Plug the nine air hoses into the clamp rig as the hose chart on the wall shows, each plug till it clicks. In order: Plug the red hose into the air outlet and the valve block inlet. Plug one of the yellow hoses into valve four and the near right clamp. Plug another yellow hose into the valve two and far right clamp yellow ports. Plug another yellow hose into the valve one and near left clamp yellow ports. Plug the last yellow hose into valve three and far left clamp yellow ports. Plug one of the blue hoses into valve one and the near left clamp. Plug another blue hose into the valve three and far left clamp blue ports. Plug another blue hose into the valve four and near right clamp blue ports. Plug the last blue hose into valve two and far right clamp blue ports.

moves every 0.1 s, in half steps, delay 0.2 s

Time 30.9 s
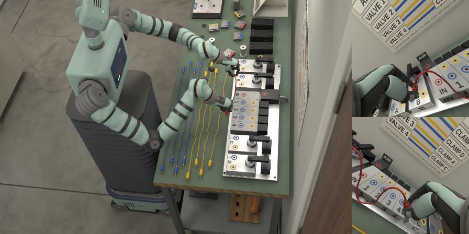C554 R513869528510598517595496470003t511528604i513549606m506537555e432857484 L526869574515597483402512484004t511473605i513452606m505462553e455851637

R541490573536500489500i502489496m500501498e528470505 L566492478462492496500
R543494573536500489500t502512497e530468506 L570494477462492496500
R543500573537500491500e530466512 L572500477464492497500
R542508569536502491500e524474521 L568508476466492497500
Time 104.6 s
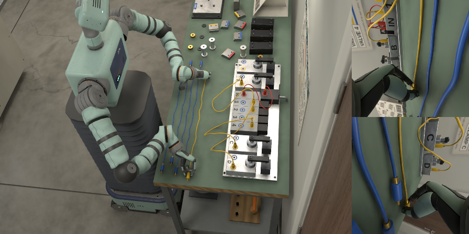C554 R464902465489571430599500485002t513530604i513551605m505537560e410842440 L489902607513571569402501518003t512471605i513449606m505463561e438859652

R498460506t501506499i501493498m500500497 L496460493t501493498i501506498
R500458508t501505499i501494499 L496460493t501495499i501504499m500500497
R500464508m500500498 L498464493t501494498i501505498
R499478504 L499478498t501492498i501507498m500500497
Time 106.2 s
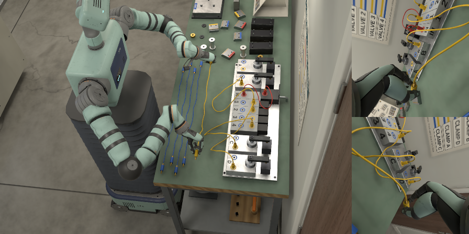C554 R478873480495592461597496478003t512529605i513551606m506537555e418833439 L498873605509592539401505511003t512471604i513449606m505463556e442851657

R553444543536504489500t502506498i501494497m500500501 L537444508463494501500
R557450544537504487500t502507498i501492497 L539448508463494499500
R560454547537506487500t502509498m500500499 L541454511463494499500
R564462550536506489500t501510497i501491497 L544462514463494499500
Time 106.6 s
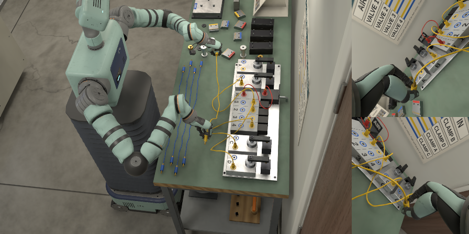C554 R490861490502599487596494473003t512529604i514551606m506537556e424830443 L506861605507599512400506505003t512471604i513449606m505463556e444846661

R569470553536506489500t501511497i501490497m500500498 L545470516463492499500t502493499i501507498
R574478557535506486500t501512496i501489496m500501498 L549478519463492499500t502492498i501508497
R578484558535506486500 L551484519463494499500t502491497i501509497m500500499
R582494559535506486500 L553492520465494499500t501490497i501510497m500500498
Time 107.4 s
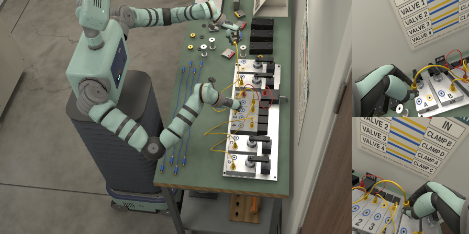C554 R525853516519591538592497461002t513529604i513551605m506538553e440835464 L529853611507590458400504492002t513471604i513449605m506463554e444847660

R549560535530504487500 L528560495469494498500
R525580517523506490500 L511578482477494500500
R506590502517504492500 L496588474484496500500e475550460
R497584497514502493500 L491582473486496498500
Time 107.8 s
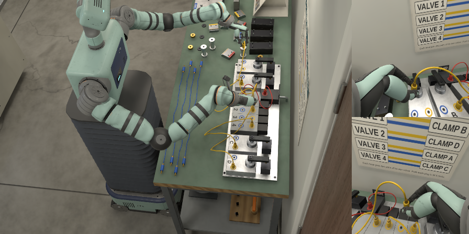C554 R539862527527578556591500458002t513529604i513551605m506538553e441842474 L538863612509578438401502487003t513471604i513450605m506462553e442854654

R493570494512502495500 L492566477490498499500t501492498i501508498
R495548497t501509497i502490497 L489546479494498498500t501493498i501507498
R496528499502502499500t500506498i501494498e497506505 L487526478t501495499i501505499m500501501
R496514499t500505499i501495499m500500502 L489510485500500500500m500501502
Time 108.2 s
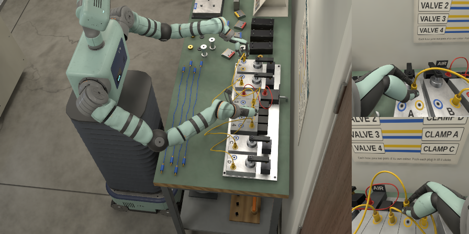C554 R539879526530571563590500456002t513529604i513551605m506538553e438848477 L537879606510572431401500485003t513471604i513449606m506462553e437862647

hold
Rm500499503 Lm500500502
L498496499
hold
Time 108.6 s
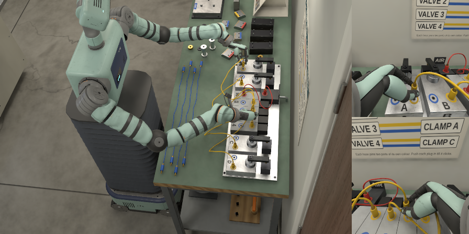C554 R539881527531571564590500456003t513529605i513551606m506538554e437849477 L536882604511571431401500485003t513471605i513449606m506463555e436863647

hold
hold
R497496497
hold
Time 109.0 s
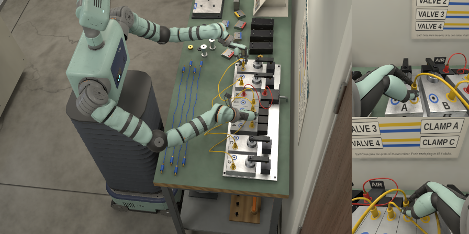C554 R539881527531571563590500455003t513529605i513551606m506537556e437849477 L536882604511571431401500485003t513471605i513449606m506463556e436863647

hold
hold
R494502498 L497500497
R495506497 L495502497
R495506497 L495502497
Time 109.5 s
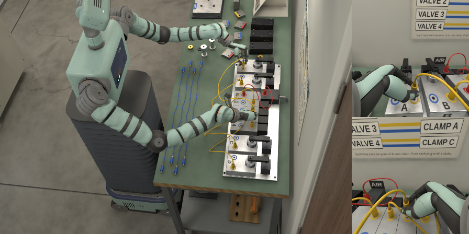C554 R539882526531571563590500455003t513529605i513551606m506537556e437849476 L536882604511571431401500485003t513471605i513449606m506463556e436863646

R496504499 L497502497
R498504499 L499504498
R498504499 L498504499
R496502499 L498502499
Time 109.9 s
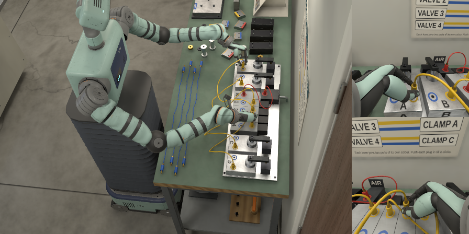C554 R539884526531571563590500455003t513529605i513551606m506537556e437850477 L535883604511571431401500485003t513471605i513449606m506463556e436864646

R496502499 L498500501
hold
L498498499
hold
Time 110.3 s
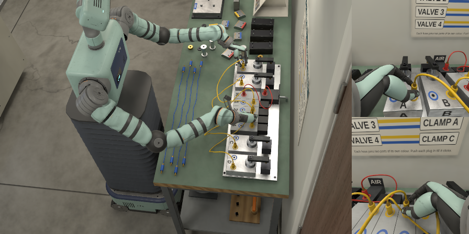C554 R539885526531571563590500455002t513529605i513551606m506537556e436850477 L536884604511571431401500485003t513471605i513449606m506463556e436864646

Rt501507498i501493498
Rt501510497i501490497 Lt500493498i501508498
R498498499t501515495i502485495 Lt500489496i501511496m500500499
R498500499t501517494i502483494m500501499 L498498499t500488496i501512496m500500498
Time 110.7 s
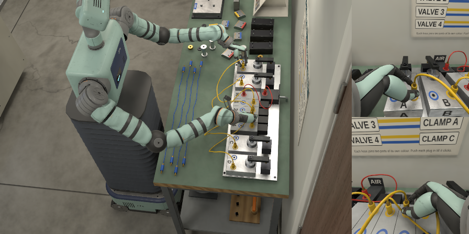C554 R539885526531571563590500455002t513529605i513551606m506537556e436850477 L536884604511571431401500485003t513471605i513449606m506463556e436864646

R498504499t502519492i504481492m500501498 L498504499t501488496i502512496
R498510499t502522491i504479491 L499510498t501488496m500500498
R498512499t502524490i502476489m500500498 L499510498t501485495i502514495
R501510498t501524489 L499510498t501483494i502517494
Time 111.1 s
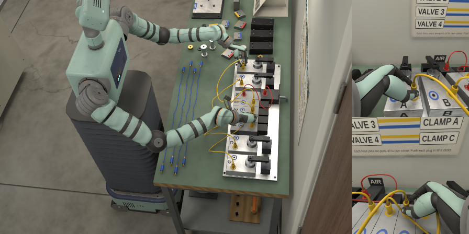C554 R539885526531571564590500456001t514530604i520550606m506538554e436850477 L536885604511571430401500485002t513471604i513450606m506462554e436864646

Rt502524489i501476488 Lt501481492i503519492
R501504498 L501504498t502479491i504521491
R499502498 L498500499t502477490i504523489
R498500499 L498496499t501476489i502525488
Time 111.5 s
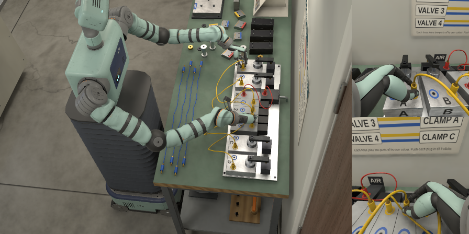C554 R539886526531570564590500456001t513530604i514550606m506537553e437850478 L536886604511571430401501485001t514470604i515450606m506463553e436864645

hold
L499498498
hold
hold
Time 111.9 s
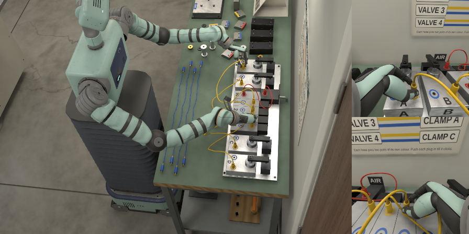C554 R539886526531571564590500456001t512530604i514550606m506537553e437850478 L536886604511571431401500485001t513470604i515450606m506463553e436864646

R499500498496500501500t503522491i504478490 L499498498504500501500t501488496i501513495
R498498499491500504500t501510496i501488495m500500502 L501496498508500502500t501500500i500501500
R500498500486500507500t500498499i500501499m500499506 L501496498516500502500t500501500i500499500
R499496502481500510500t500493500i500505500 L501494496522500502500t500501500i500498500
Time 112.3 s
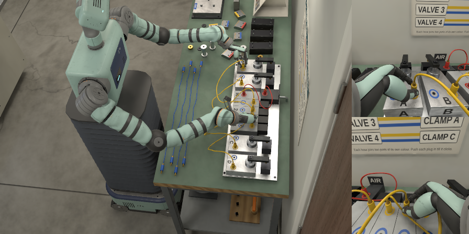C554 R539886526531572562590500456001t512530604i513550605m506537553e437850478 L535886604510573432401500485001t513470604i515449606m506463553e436864646

R499492502474500512500t500493500i499506500 L499490496528500505500t500501500i500498500
R501486502472500513500t500493500i500505500 L500486494531500506500t500502500i500498500
R499478504471500515500t500495500i500502500m500500502 L500478494532500504500t499505500i499496500m500501503
R499472504471500515500 L499474496530500504500t499506499i498497499m500500505
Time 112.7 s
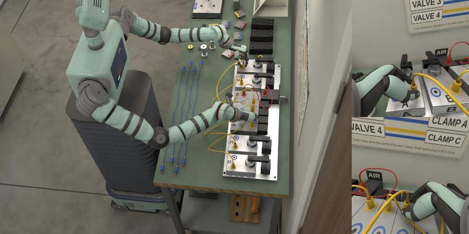C554 R539886526525583550590500456009t513524604i513555605m506536559e441846481 L536885604508584446401500485005t513472605i515447606m506463553e440862645

R499474504472500511500t500500501i500499500 L499474496528500505500t499504500m500500506
R499480504477500510500t500501500m499500502 L499478496526500505500t500501500m500500505
R499486502t500502500 L499486498516500502500i499500500m500500504
R498492499495500503500 Lm500501503
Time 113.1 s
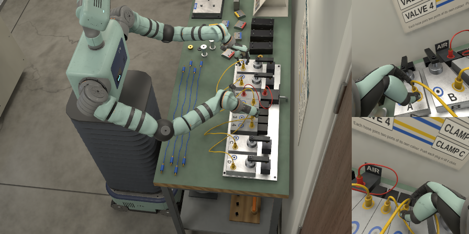C554 R539882527516594531590500456013t512521605i513556605m506536560e446840487 L536881603506594466401500484012t513478604i513444605m506463558e445858644

Lm500500502
hold
hold
hold
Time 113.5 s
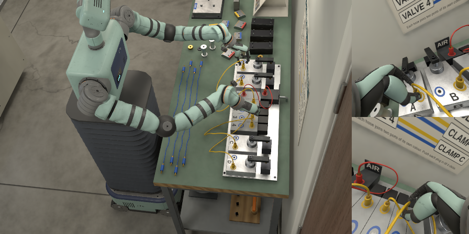C554 R539881526514595527590500456011t512522604i513556605m505536562e447839487 L536881604505595470401500484011t513477604i513444605m506463562e445858644

L497498497
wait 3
Rt500504500i500496500 L496496499t500495500i500505500
R497496497
Rt500504500i500496500 L498496499i501505500
Rt500504500i500496500 Lt500496500i501506500
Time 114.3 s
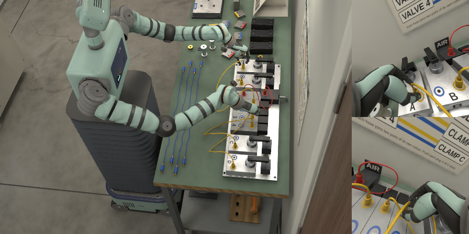C554 R539881526514595527590500456009t512524604i513554605m505536562e447839487 L536881603505595470401500484008t513475604i513446606m506463562e445858644

R496498499t500504500i500496500 L498498499t500496500
R496500499t500504500i500495500 L498500499t500499500i500502500
R499504498t500501500i500499500 L498504499t500494498i501506498m500500499
R499508498t501505498i501495498 L498508499t501490497i502510496m500500497
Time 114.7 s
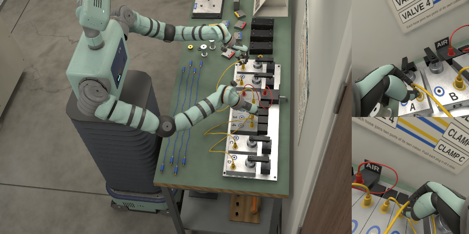C554 R539881526514595527590500456002t512528604i513550605m505536562e447839487 L536881603505595470401500484000t513470605i514452606m506463562e445858644

R499512498t501510497i502491497m500500497 L498512499t501489496i502511496
R499516498t501508498i501493498 L498518499m500500497
R501520498 L500522500t500490497m500500497
R503526497t500507498m500500497 L502526501
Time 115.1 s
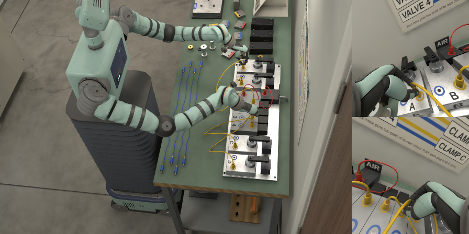C554 R539882526514595528590500456000t513529604i514547605m505536561e447839488 L536882604506595470401501484000t514469604i514453605m506463559e445858643

R503528497 L504528501m500500497
R504528499 L504526499t500493498i500507498
R502522499 Lt499494498i500505498m500500498
L501522498
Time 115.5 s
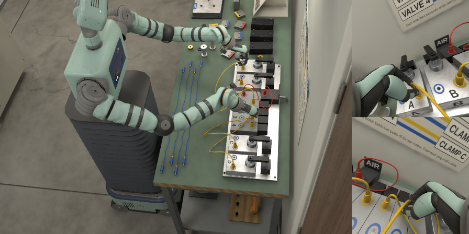C554 R539884526515595528590499456000t514529604i514546605m505537557e447839489 L536883604506595469401501484000t514469604i515454605m506463556e445859643

R500514500e500500494 L501514498
R500506500 L500506500m500500501
R501504498
L500506500
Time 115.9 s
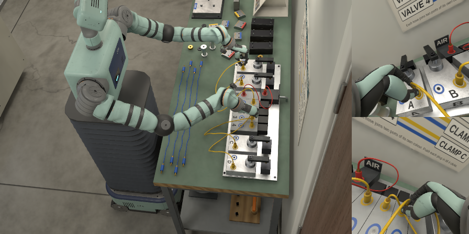C554 R539884526514595528590499456000t514529604i514547605m505537557e447839488 L536883604506595469401501485000t514469604i514453605m506463555e445859643

R498506499
L498506499
R498504499
R498498499 L498498499
R498492499 L498492499t500495499i500504499
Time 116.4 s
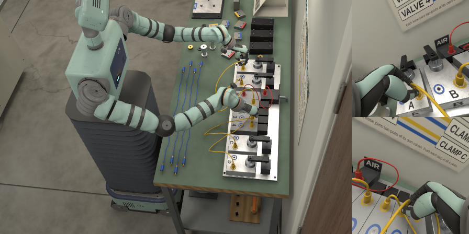C554 R539884526514595528590500456000t514529604i514546605m505536557e447839488 L536883604505595470401501484000t513470604i514454605m506463556e445859643

R498490499t499504499i500498499m500500501 L498490499t500499500i500501500
R497484497t499498500i499505500m500500502 L498486499t501500500i500499500
R493462494498500499500t500494500i499509501 L497462505504502499500t500501500i500498500
R489440487491498502500t500494500i499510501m500500502 L493438511510504501500t500501500i500497500
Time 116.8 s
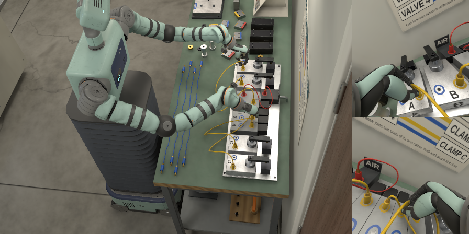C554 R540883526513595527590500456000t513529604i514546605m505536557e447839487 L536883604505595470401500484000t513471604i514453605m506463556e445859644

R475430479482496506500m500500502 L482428514518504501500t500505500i500493500m500500502
R458430472475494508500i500503500 L471430515527506501500i499493500
R442446468470492511500m500500502 L461448515531508500500t500504500
R432468468466492512500m500500502e490498466 L454468511535510501500m500500502
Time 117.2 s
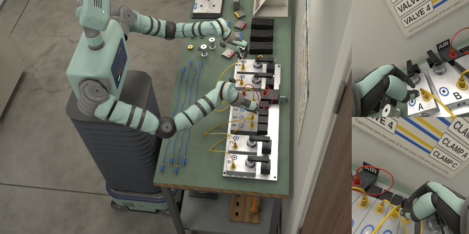C554 R536871523511598519591498458010t513523604i513556606m505536560e447836482 L534870607505598479401502487005t513473604i514449605m506463557e448854647

R426484466466492512500 L448484509537510501500t500502500
R424492466465492514500 L446492509537508501500
R422498465465492514500 L446498509537508501500i500499500m499500502
R418504464465492514500 L444502510537510501500
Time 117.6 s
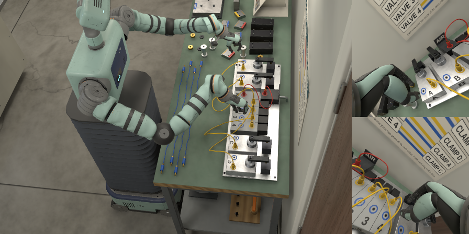C554 R521865515503600495593495464011t513523604i513556605m505536562e444838474 L524865611505600505400505495010t513476604i513445605m506463559e446853650

R415510463465492514500 L439510513536510503500
R409514460463492513500 L436514514534508503500m500500502
R408520457466492512500e458534472 L436520516532508502500
R408526455470494511500e452538471 L436526516532508502500
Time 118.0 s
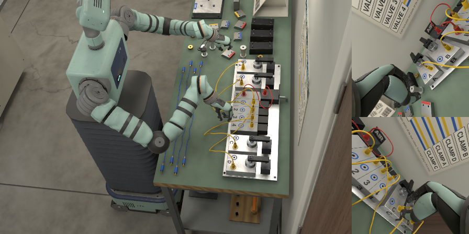C554 R503866506496595470596495472011t513523604i513556605m505536562e437844468 L512866614506595531400505503011t513477604i513444605m505463561e441856653

R408532455472494511500e443546475 L435530518529506501500
R410536456475494510500e427560485 L437534519527506501500
R412540456477496508500e410572497 L441538520524506502500
R414544457477496508500e409560493 L443542520522506502500
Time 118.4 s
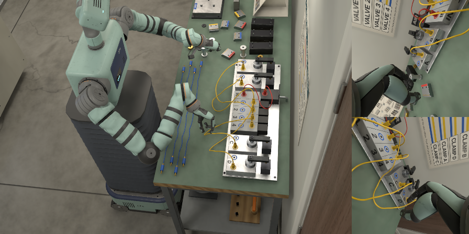C554 R483872496492586450598496478011t513523604i513556605m505536562e423854462 L498872619508586551401504510011t513477604i513444605m505463562e432858659

R421544461477496508500e420536483 L447544519520504501500
R432546466481498508500e433520480 L455544515518504501500
R449550472486498507500e449510481 L466546512514504502500
R465552483488498505500e464506487 L475550508510502501500
